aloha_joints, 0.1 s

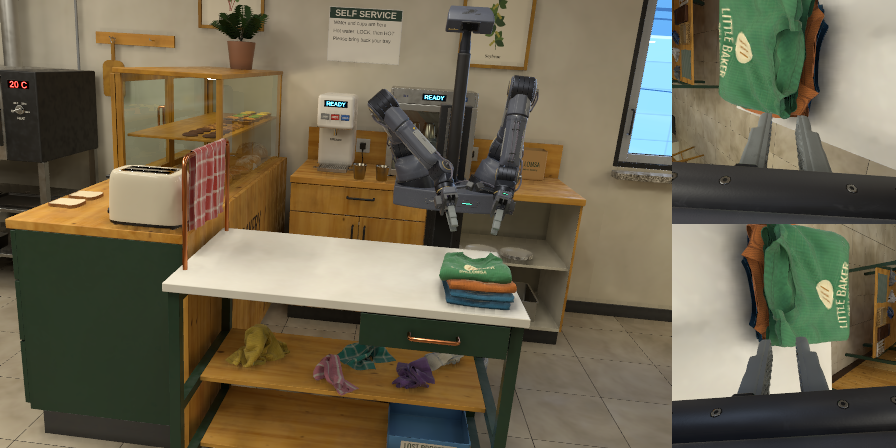R joints 6 57 30 110 -136 40 29, 559 -15 944, 68 23 -69, 71 3 71, 22. L joints -23 47 -23 117 -10 -26 -78, 554 123 944, 70 -18 -69, -71 -3 -71, 22. Torso joints 592. Base. Camera 2504 -186 1452, -96 -11 -27, -13 99 6
[-0.394, 0.823, -0.408, 2.042, -0.168, -0.451, -1.357, 0.20, 0.098, 0.990, 0.516, 1.923, -2.379, 0.695, 0.501, 0.20, 0.592, 0.000, 0.000, 0.000]

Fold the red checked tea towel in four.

[-0.387, 0.796, -0.390, 2.046, -0.186, -0.414, -1.348, 0.20, 0.088, 0.959, 0.506, 1.925, -2.328, 0.677, 0.474, 0.20, 0.592, 0.000, 0.000, 0.000]
